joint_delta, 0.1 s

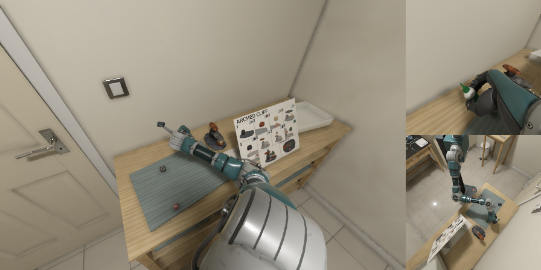R joints 8 46 -3 91 -3 -68 107, 562 -533 97, 57 -11 -82, 4 -99 16, 25, tips 15 27 124, 24 67 125, 7 68 125, -10 42 56, -22 41 51. Torso joints 762. Base. Head -57 41. Camera 98 -76 672, 41 -63 -66, -84 -54 0

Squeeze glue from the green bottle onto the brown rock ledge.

R531562475481581431371485t502515496i499492498m500492498r499501499l500500500 B500500500 E501500
